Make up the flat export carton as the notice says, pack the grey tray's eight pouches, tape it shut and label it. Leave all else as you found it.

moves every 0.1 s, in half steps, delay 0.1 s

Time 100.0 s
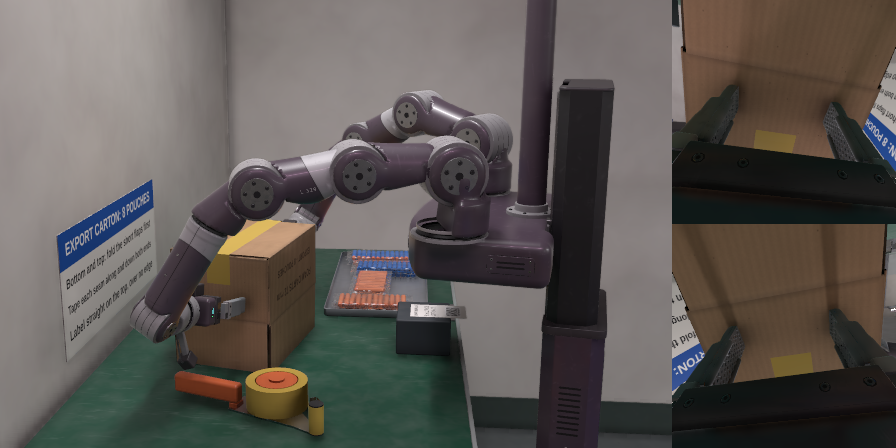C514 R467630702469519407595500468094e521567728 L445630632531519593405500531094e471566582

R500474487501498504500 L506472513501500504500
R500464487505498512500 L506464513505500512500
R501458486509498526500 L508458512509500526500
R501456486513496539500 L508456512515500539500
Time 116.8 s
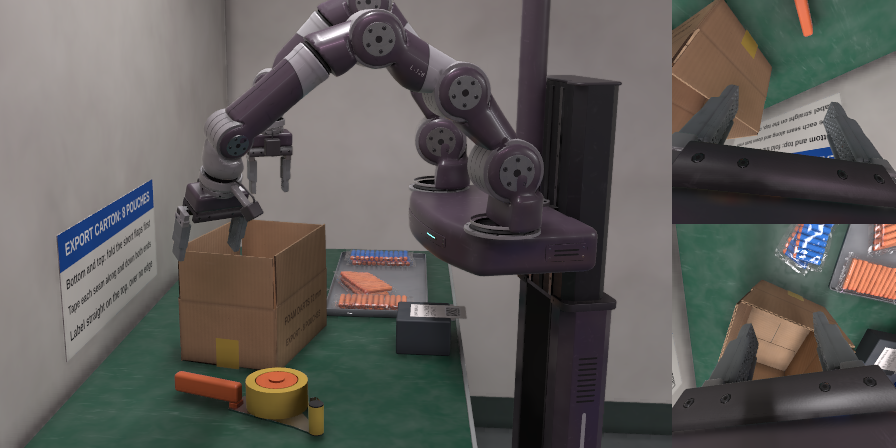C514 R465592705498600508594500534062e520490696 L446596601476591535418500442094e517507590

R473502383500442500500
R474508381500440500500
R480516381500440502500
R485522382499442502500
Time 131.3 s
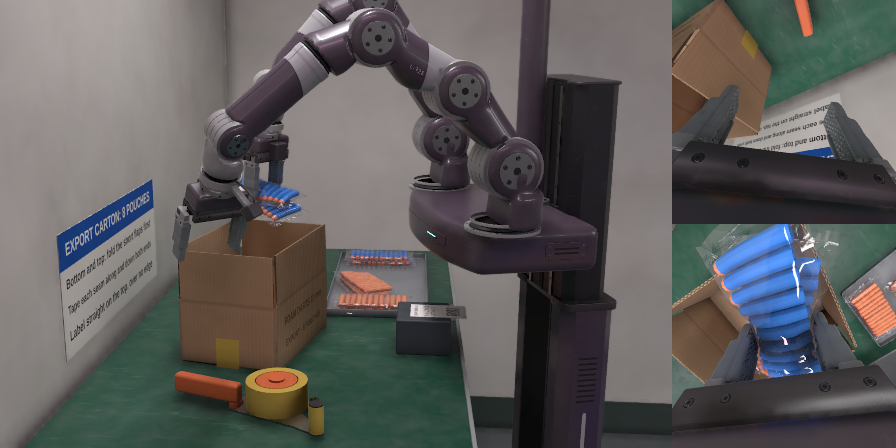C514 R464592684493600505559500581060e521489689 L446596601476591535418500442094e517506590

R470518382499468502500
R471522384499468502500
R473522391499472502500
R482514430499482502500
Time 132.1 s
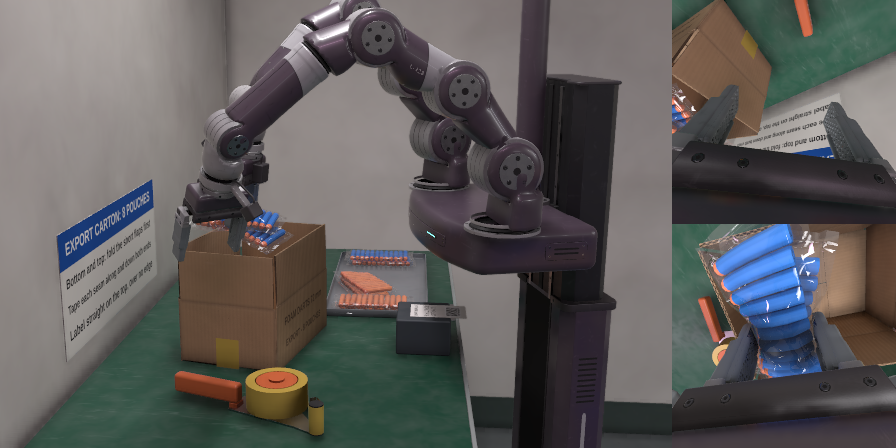C514 R456597654490599503534500594060e512497673 L446596600476591535418500442094e517506590

hold
hold
hold
hold
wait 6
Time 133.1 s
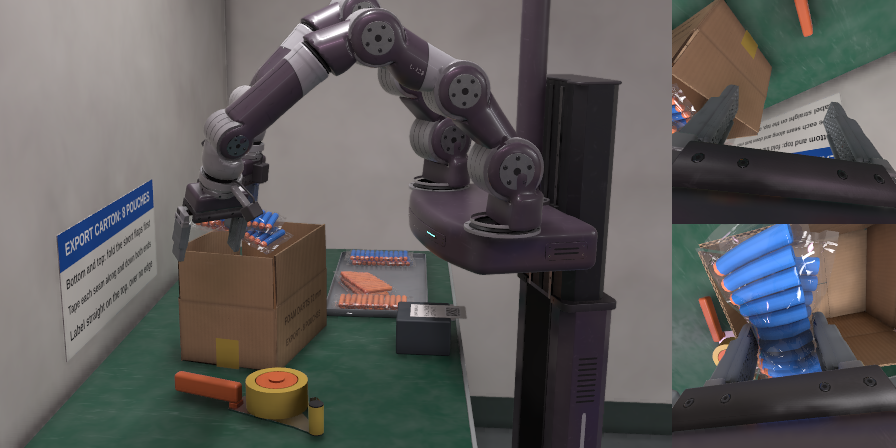C514 R456597654490599503534501594060e512497674 L446597600476591535418501442094e517506590

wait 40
R502502501
R500524502
R500548502
R500564502500498500500
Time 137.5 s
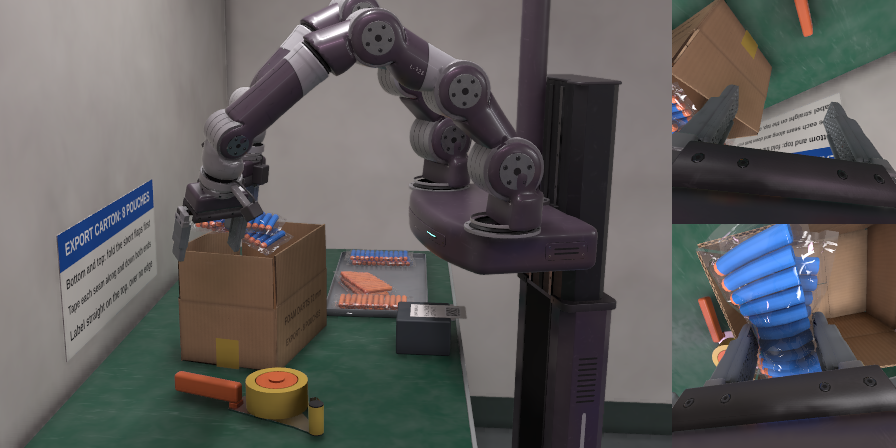C514 R456599654490599503534501594060e511498673 L446596600476591535418500442094e517506590

R500572502
R500582502
R502592501
R502596501500500502500
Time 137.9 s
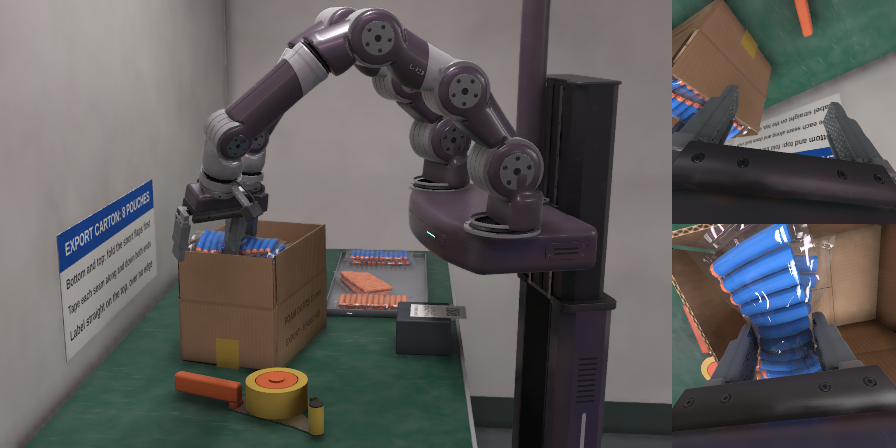C514 R455615654490599503534500594060e504506670 L446597600476591535418500442094e517506590

R502598501
R502600500
R502600500
R502598501
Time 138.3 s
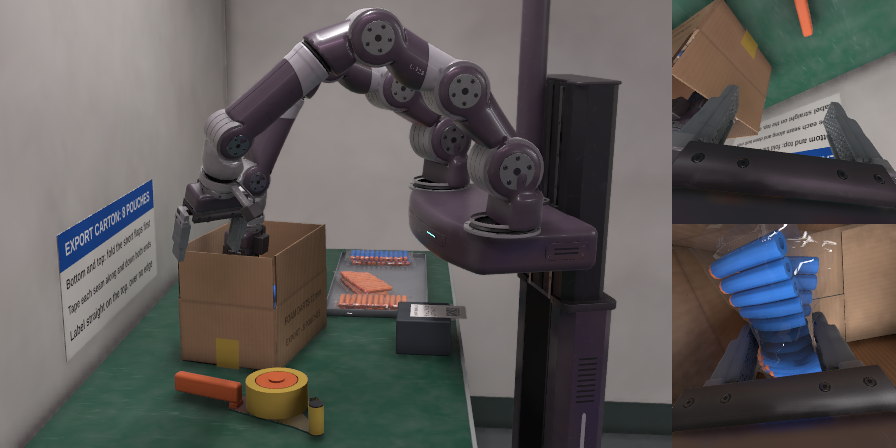C514 R455635654490599504534500594060e496519667 L446597600476591535418500442094e517506590

R502592501
R502574501
R500554500
R500544500
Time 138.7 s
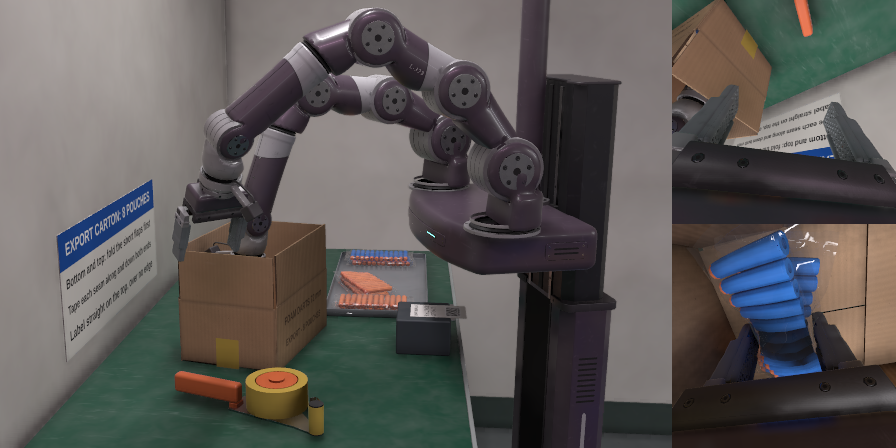C514 R455654654490599504534500594060e490535664 L446597600476591535418500442094e517506590

R502538500500500500534
R502522501
hold
hold
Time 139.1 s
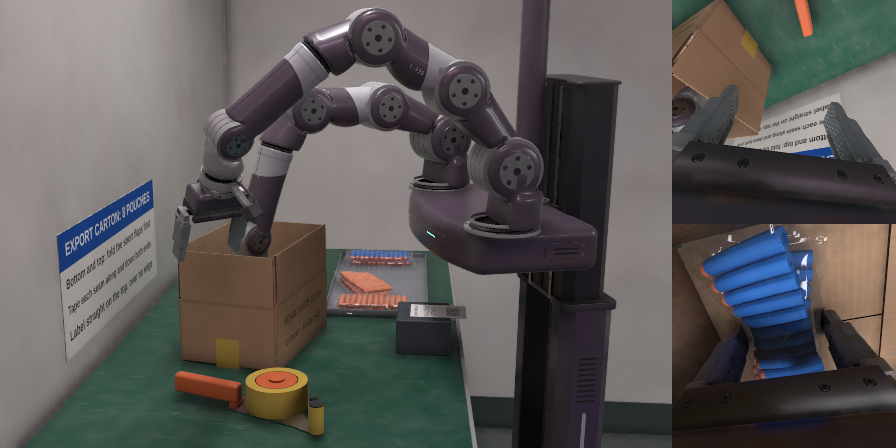C514 R455662654491599504534500594094e488542663 L446597600476591535418500442094e517506590

hold
hold
hold
hold
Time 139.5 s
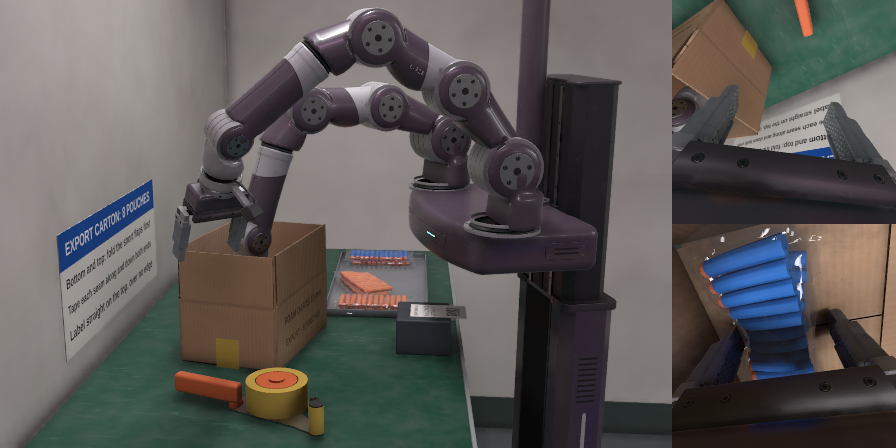C514 R455662655490599504534500594094e488542664 L446596600476591535418500442094e517506590

hold
hold
R502466500
R502432500
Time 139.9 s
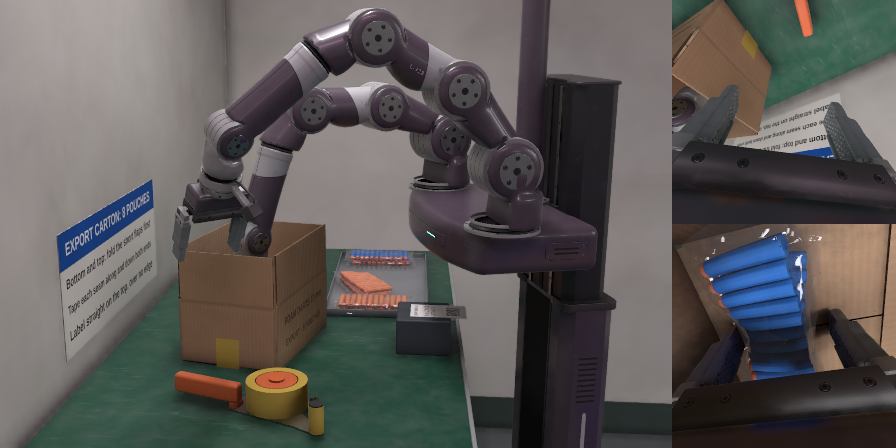C514 R455662654490599504534500594094e488542664 L446597600476591535418501442094e517506590

R502400500
R502386501
R502372501500500500500
R500366500
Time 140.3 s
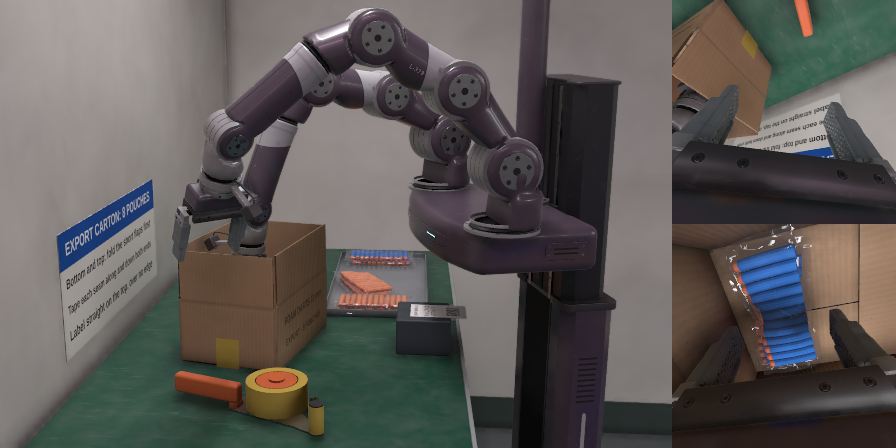C514 R455644654490599503533500594094e493526665 L446597600476591535418501442094e517506590

R500364500
R502366501
R503366505
R504370516500504500500
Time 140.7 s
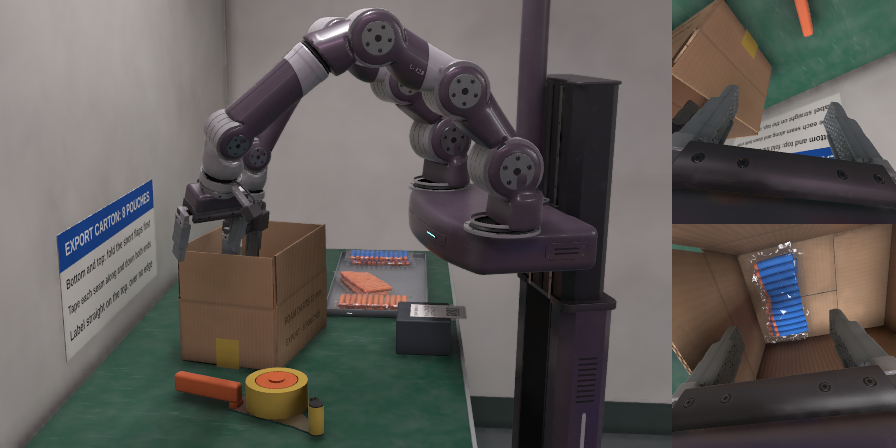C514 R455617654489599503533500594094e503507670 L446597600476591535418501442094e517506590

R512404555500510500500
R520442596500518498500
R527474623501524498500
R531490630502526500500
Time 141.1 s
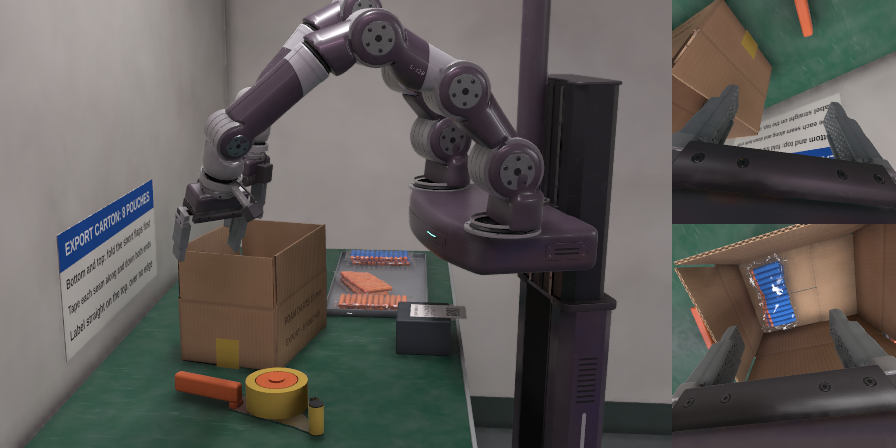C514 R457598664489599503540501592094e514495679 L446597600476591535418501442094e517506590

R539498630502526501500
R547500628502526501500
R553502627502526500500
R558504624502526500500
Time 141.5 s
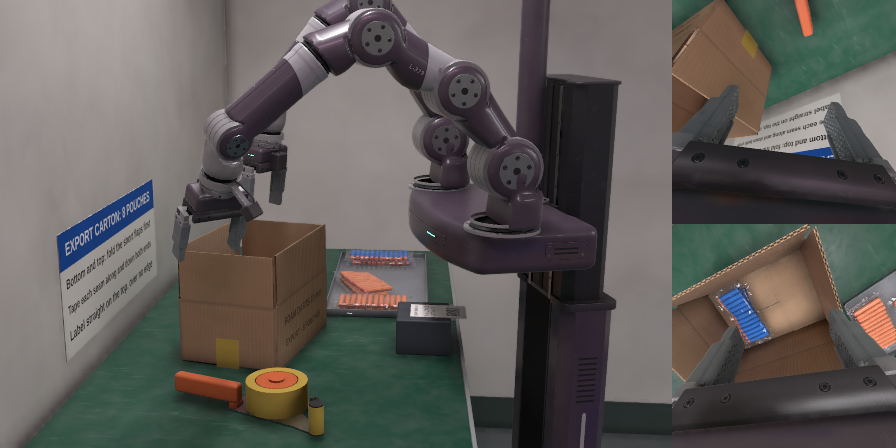C514 R465597691490599505556501583094e520490691 L446597601476591535418501442094e517506590

R563510620504526499500
R571520616504526499500
R573536609504526501500
R575550601504524501500
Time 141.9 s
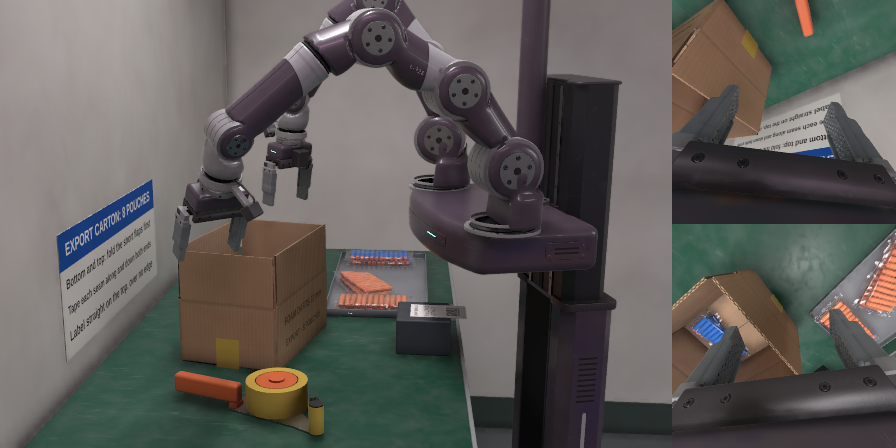C514 R477599715491599507570501572094e525488701 L446596601476591535418501442094e517506590

R577560594504524499500
R581564591502524500500
R584566586502526500500
R586566581504526499500
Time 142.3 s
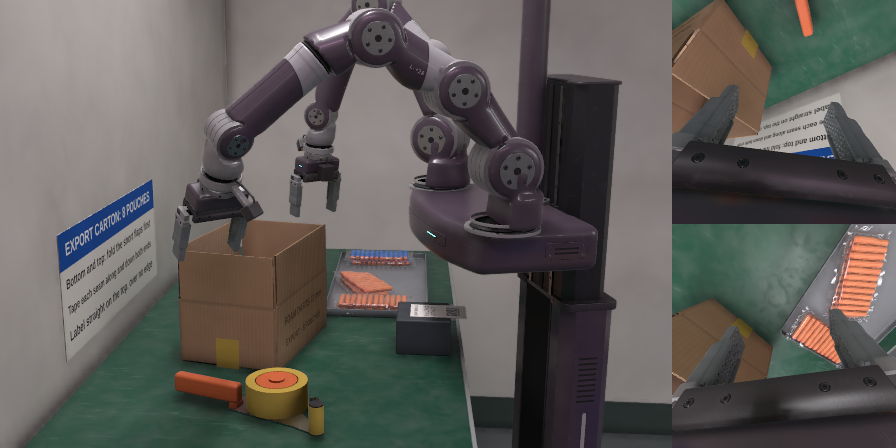C514 R492611735492599509581501558094e524492713 L446597601476591535418501442094e517506590

R589566576504524499500
R593566574502524501500
R594566571502526501500
R588562562504526499500
